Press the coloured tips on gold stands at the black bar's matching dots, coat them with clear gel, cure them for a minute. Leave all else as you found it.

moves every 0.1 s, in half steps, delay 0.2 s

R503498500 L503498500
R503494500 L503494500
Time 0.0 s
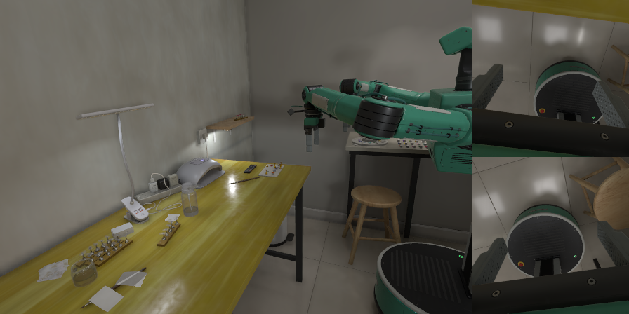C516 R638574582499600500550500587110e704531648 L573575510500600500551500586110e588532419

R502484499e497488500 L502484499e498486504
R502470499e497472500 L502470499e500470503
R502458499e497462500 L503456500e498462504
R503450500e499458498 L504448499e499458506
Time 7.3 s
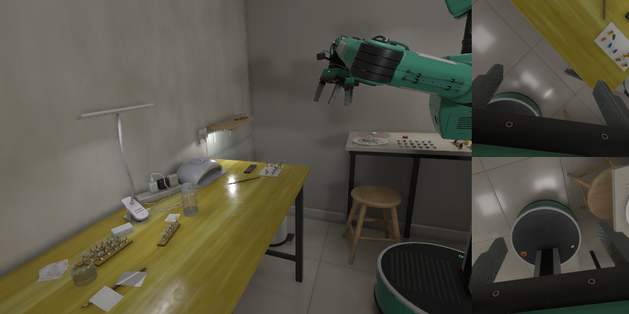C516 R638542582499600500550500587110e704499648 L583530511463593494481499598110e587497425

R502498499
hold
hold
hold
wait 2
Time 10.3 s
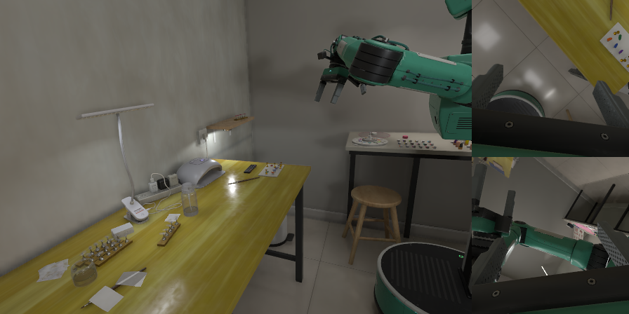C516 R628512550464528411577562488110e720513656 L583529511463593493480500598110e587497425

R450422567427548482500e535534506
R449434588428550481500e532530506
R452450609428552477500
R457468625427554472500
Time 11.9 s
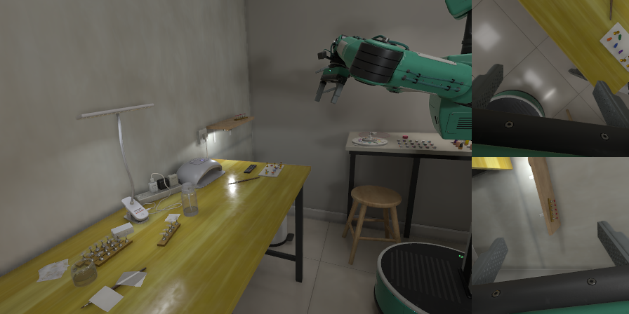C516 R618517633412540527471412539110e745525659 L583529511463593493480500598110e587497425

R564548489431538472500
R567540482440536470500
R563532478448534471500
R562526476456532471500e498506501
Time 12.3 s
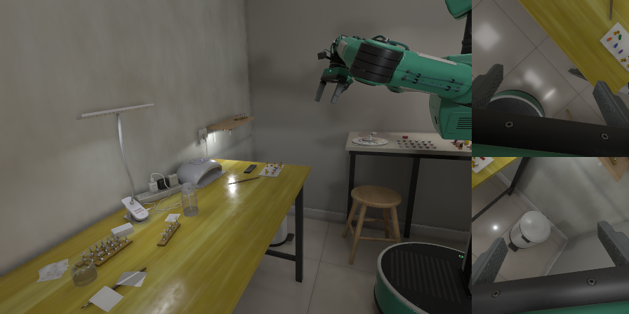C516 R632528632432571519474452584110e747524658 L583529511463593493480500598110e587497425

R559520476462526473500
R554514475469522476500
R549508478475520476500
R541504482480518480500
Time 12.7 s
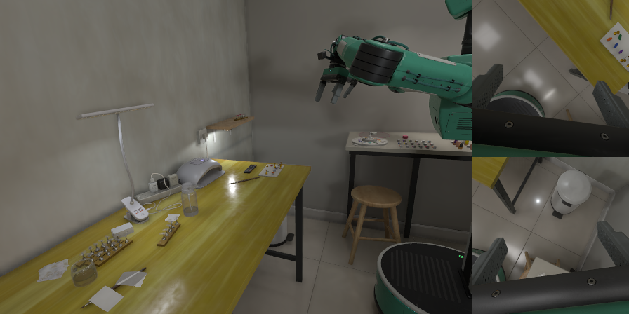C516 R645533627451587508488484598110e748524658 L583529511463593493480500598110e587497425

R534502485484514485500
R528500487488510487500e498506501
R521500492493508490500e496508501
R512500493495504494500
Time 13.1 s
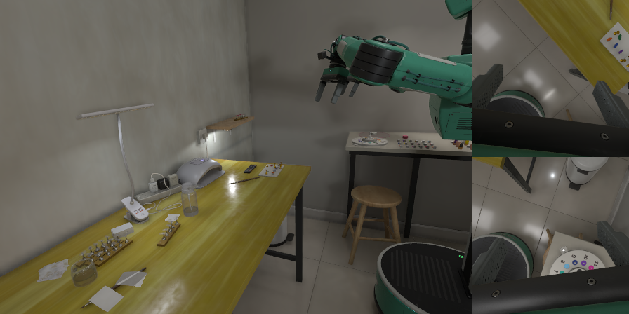C516 R653534624463593501498498600110e749524658 L583529511463593493480500598110e587497425

R505498496
hold
hold
hold
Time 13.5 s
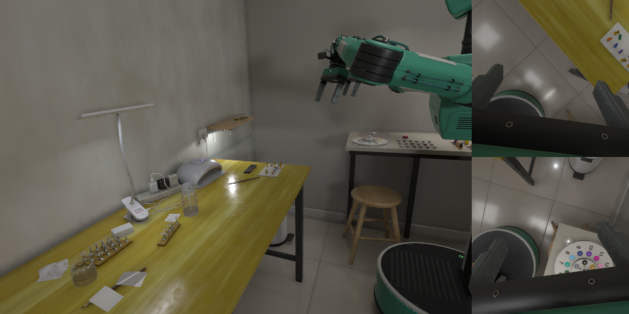C516 R654534623466594500500500600110e748524658 L583529511463593493480500598110e587497425

hold
R502496496
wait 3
B501501500
B504506499
B508513498
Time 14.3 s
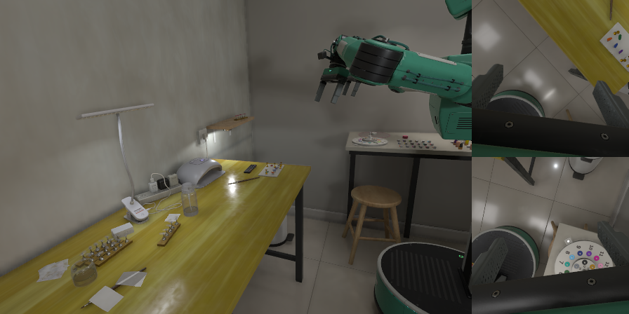C516 R654534623466594500500500600110e748524658 L583529511463593493480500598110e587497425

B513520497
B518527496
B522533496
R500498497 B526539495
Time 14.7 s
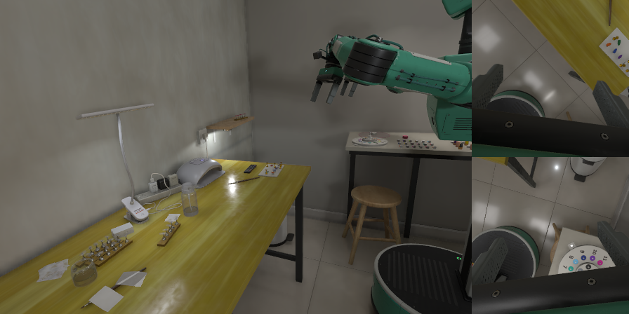C516 R646534619466594500501500600110e740524654 L575529508463593493481500598110e577497421

B530544494
B532548493
B534551493
B536554493
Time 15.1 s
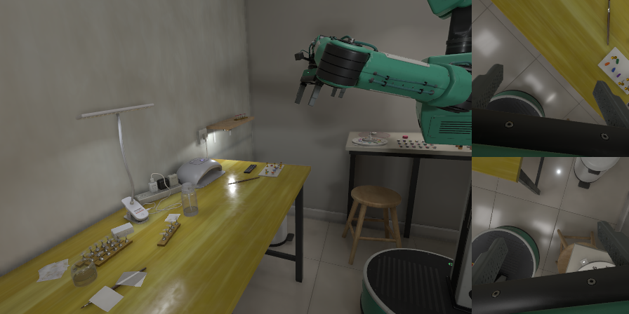C516 R631534612466594501502500600110e728524646 L557529501463593494482500598110e561497416

B537556492
B538558492
B539557492
B538556492
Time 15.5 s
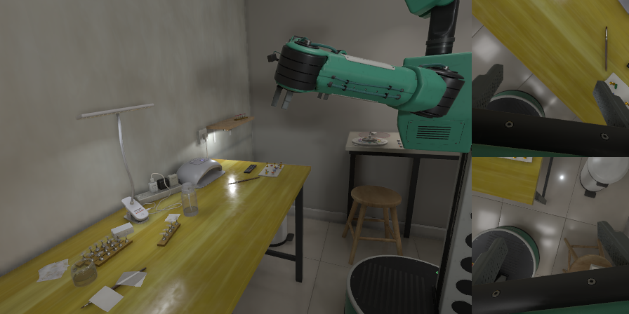C516 R607534602466594501505500600110e706524634 L531529493463593494485500599110e534497408

B536554492
B533551493
B532548494
B529543494
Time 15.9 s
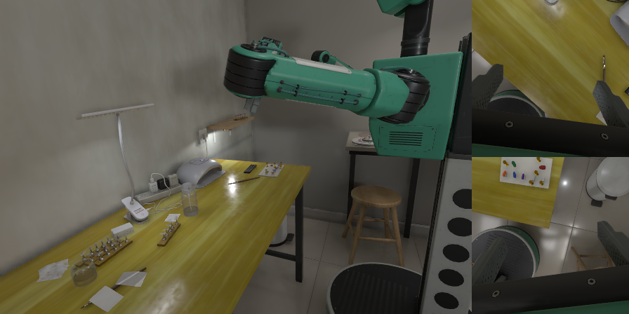C516 R583534591466594502507500600110e682524621 L504529484463593495487500599110e505497399

B525538495
B522533496
B518527496
B513520497
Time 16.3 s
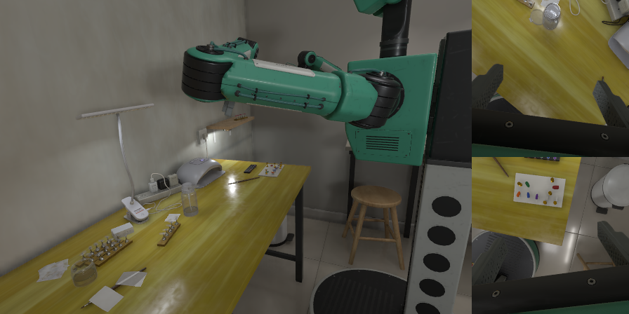C516 R563534583466594503509500600110e660524610 L482529477463593496489500599110e478497392

B509513498
B504505499
hold
hold
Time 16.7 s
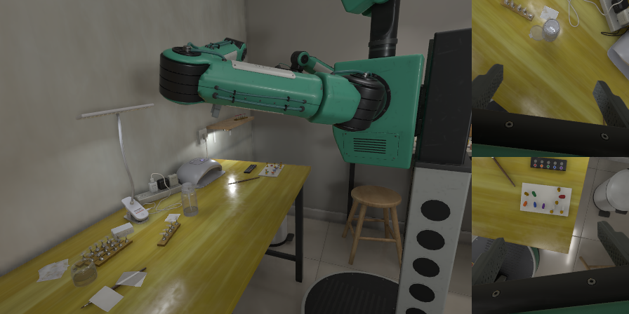C516 R556534581466594503510500600110e655524607 L475529476463593497489499599110e471497390

hold
hold
hold
hold
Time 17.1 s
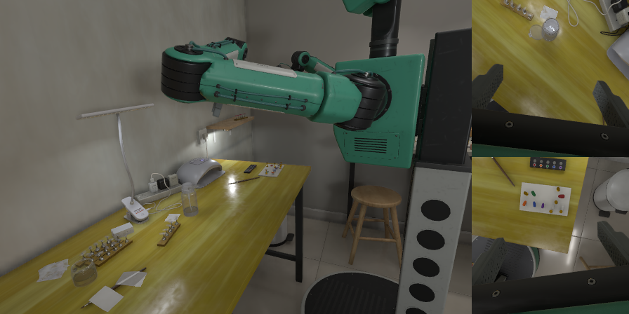C516 R557534581466594503510500600110e654524607 L476529476463593496489500599110e471497391

hold
R502510499500498497460 L487510482499508498478e504502472
R499524498501494494460 L469522466499516496500e508514447
R496536495501490494462 L452532449498524494500e510532427
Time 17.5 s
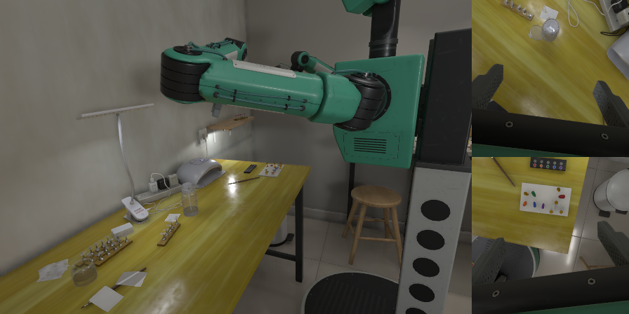C516 R557535582467594503509500600102e654525607 L474530475463593497492500600109e471497388

R496544498502488493500 L442542439497530492500e515542414
R497548500501488492500 L439544436500532493500e522542413
R497548500501488492500 L439544436498532491500
R497548500501488492500 L439542436497532492500
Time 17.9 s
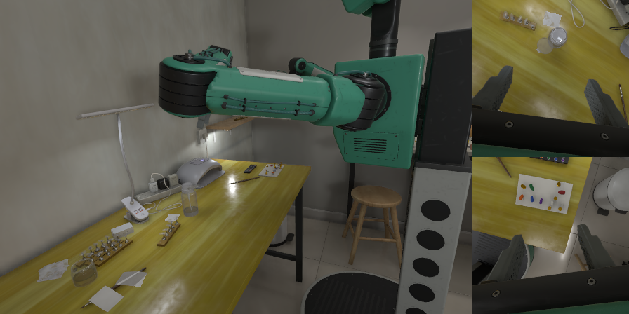C516 R556545582472596501501499600064e654528607 L462539463468595503513501599088e475505370

R498550501501488492500 L439544436497532492500
R498550501501488492500 L439544436498532494500
R498548501503488490500 L440544437498532494500
R499548498503488490500 L441542434497532492500
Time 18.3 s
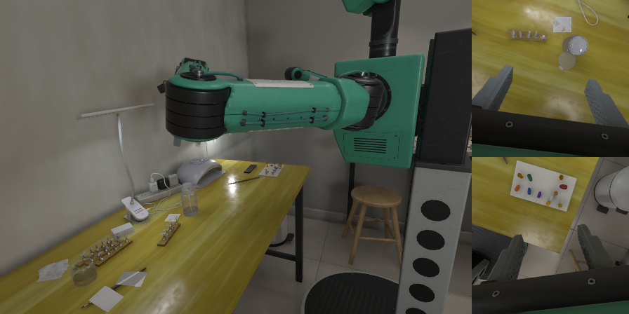C516 R555556582479598500491498600064e652531607 L448549449475597509537501593088e482513355

R497548500501488492500 L442542436497532492500
R498550501501488492500 L439544436497534492500
R500548503501488492500 L439544436495534494500e514506482
R498548501501488492500 L439542436495534496500
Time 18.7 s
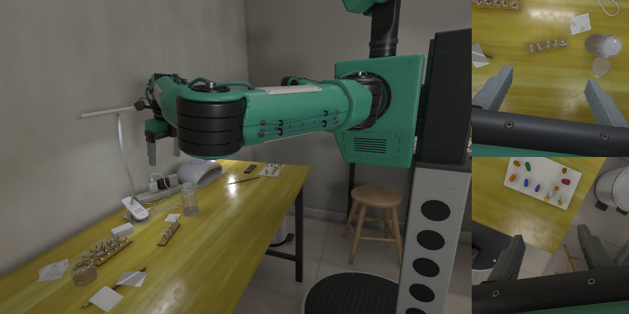C516 R554567582486599499482498598064e650535607 L434559435484598512559500581088e487517347

R498546501502488493500 L440540437493532498500
R498548501501488492500 L442544436492532496500
R498550501501488492500 L439544436492534496500
R497548502501488492500 L438544437493534498500
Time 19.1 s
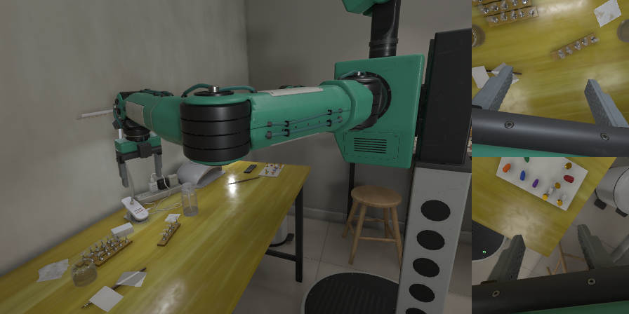C516 R553578582493600499472499596064e647539606 L420569421491599511578501563088e488519345

R498546501501488492500 L440542437493532498500
R500536503502490493500 L442542436490532497500e479504526
R500528500502494496500 L439542436490534497500e476504535
R501516502 L438542437493534498500e471508542
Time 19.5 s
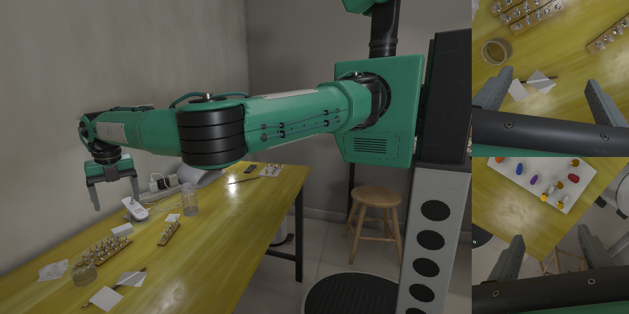C516 R552588583498600500465500594064e644542606 L408578408495600508590501544088e486520347

R503504500500498500500e496496501 L440542437493532498500
L445542444493530498500
R503498500500500500500 L453544450493526498500
L469542468494518499500
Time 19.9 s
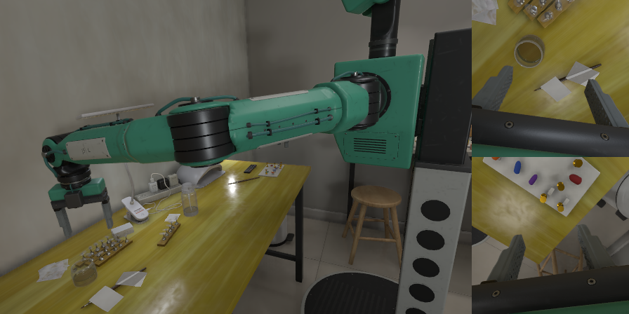C516 R552591583500600500462500593064e643542606 L392590393500600503598500518088e479523358

R503498500 L485534484497510502500
L496516495498504501500
hold
hold
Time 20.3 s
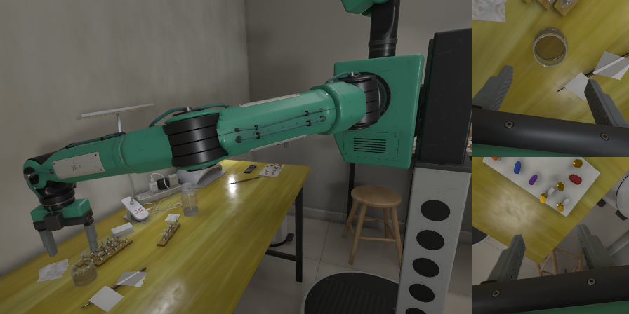C516 R552591583500600500462500593064e643543606 L387598387501600500600499509088e477527364

hold
hold
hold
L504496502
R504500502
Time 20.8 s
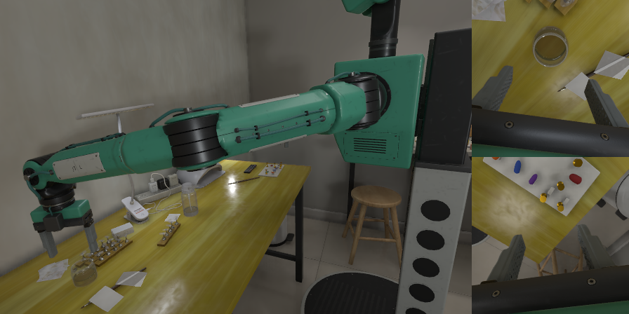C516 R552591583500600500462500593064e643543606 L387598388501600500600499509088e476527364

hold
hold
hold
R486502505500492500500
R469506508500482500500
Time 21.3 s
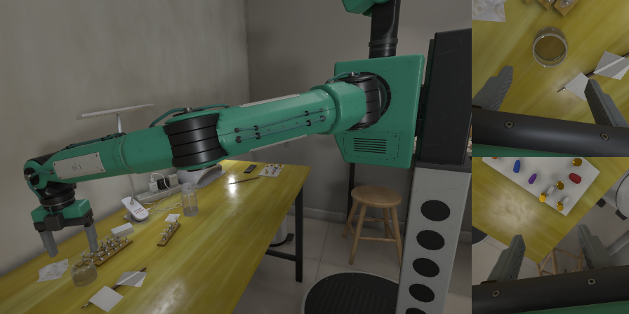C516 R552591583500600500462500593064e643543606 L387597388501600500600499509088e476526364

R454510512500474500500
R445512514500470500500
R442512516500468500500
R440514517501466502500 L503496500
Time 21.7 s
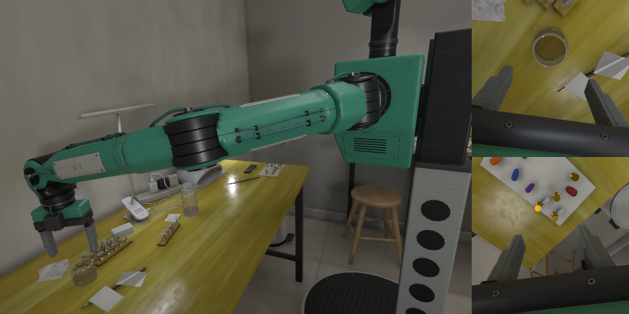C516 R544593585500600500449500586064e634544605 L387597388501600500600499509088e476526364

R440514517501466502500
R442514516498466501500
R442512516500466503500
R440514517501466502500
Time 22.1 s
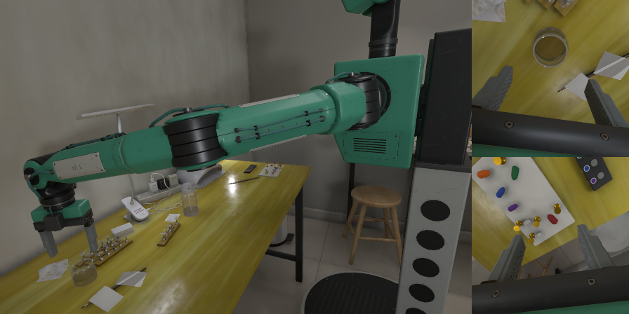C516 R530596589501600500428501570064e621546603 L387597388501600500600499509088e476526364

R442514516501468502500e436496485
R444512515501470502500
R452508513501474502500
R466506511500480500500
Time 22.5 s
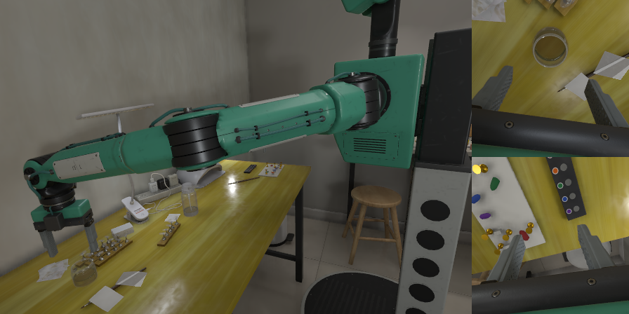C516 R518599592501600500414501552064e612546601 L387597388501600500600499509088e476526364

R482502506501488502500
R497500502501496502500
hold
hold
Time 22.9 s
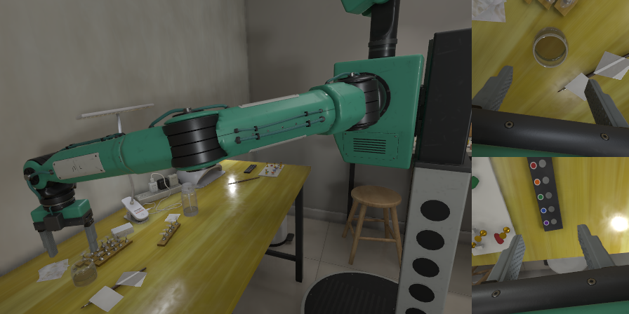C516 R510601594500600500407500538064e604546598 L387597388501600500600499509088e477526364

R500516490500500500488
R496534481
R492550473
R493560470
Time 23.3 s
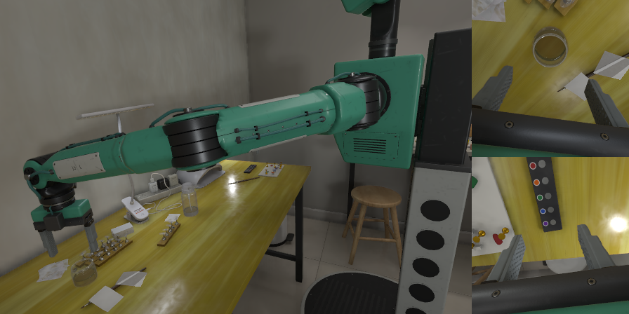C516 R510604593501600500407500537052e603547597 L387597388501600500600499509088e477526364

R495560476
R496552485
R501538494
R503526498
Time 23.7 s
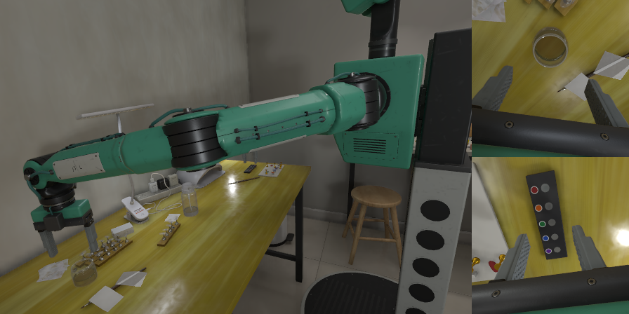C516 R508615588501600500407501537052e601553595 L387597388501600500600499509088e477526364

R503514500
hold
R503500500
R502498499500500503460
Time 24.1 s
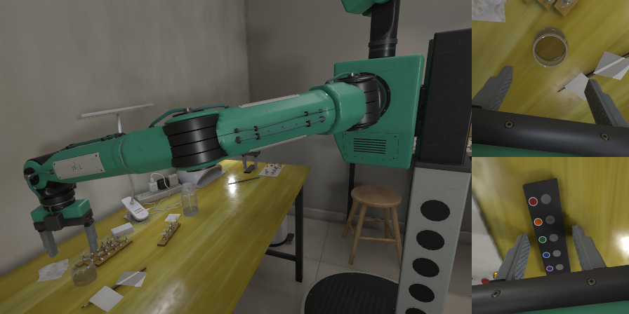C516 R507622587500600500407500537052e601556593 L387597388501600500600499509088e477526364

R503498500500500500460
R503498500500500500460
R503498500500500500490
R503498500500500500490
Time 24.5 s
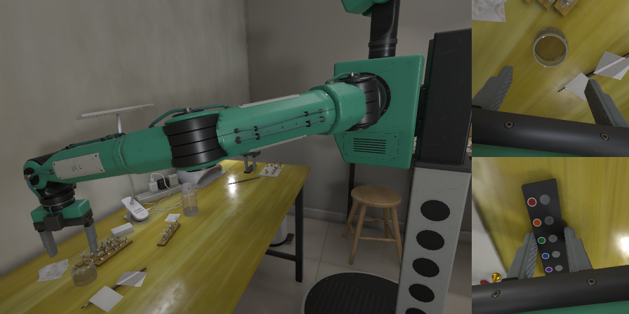C516 R507622587500600500407500537033e601556593 L387597388501600500600499509088e477526364

R503498500500500500490
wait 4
R503486498
R504470492e495484504
R504448479500502500500e498476507
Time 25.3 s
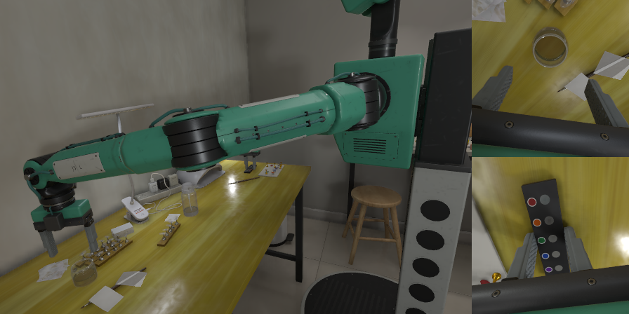C516 R507622587500600500407500537033e601556593 L387597388501600500600499509088e477526364

R508434467500504500500e499476508
R512442446500506500500
R516456428500506500500
R520476413500506500500
